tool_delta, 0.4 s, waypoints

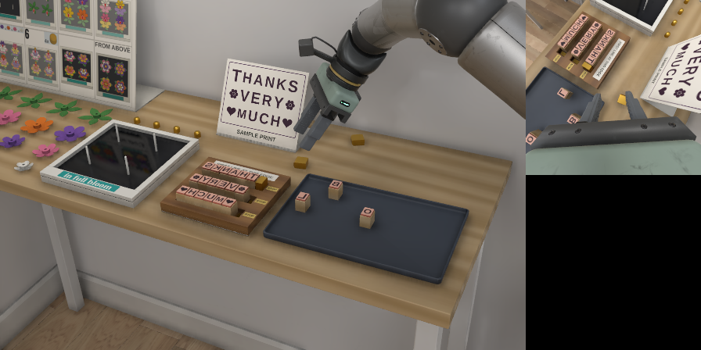R 48 624 1085, -53 85 -2, -15 -6 99, 44. Base. Camera 705, -2 55 84, 100 4 0

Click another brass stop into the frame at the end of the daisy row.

R493514496480519534500 B500500500
